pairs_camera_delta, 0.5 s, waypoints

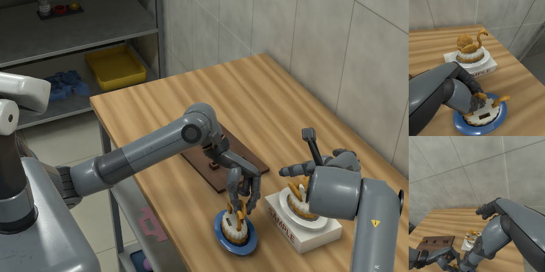R 200 54 1095, -40 3 91, 90 -18 40, 96, tips 17 -13 122, 29 106 124, 6 107 125, -18 107 121. L 87 162 1349, -2 100 -5, -93 -4 -37, 3, tips 17 -35 124, 24 -56 124, 6 -54 124, -13 -41 60. Base. Camera 1029, 0 -79 -62

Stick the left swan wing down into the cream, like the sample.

R: position x=+0 y=+0 z=+0 | L: position x=+0 y=+1 z=+1 rotation rx=+0.0 ry=+0.0 rz=+0.1 thumb thumb_x=+0 thumb_y=+1 thumb_z=+0 index index_x=+0 index_y=-1 index_z=+0 middle middle_x=+0 middle_y=-1 middle_z=+0 ring ring_x=+0 ring_y=+0 ring_z=+0 | base forward=+0 left=+0 turn_left=+0.0
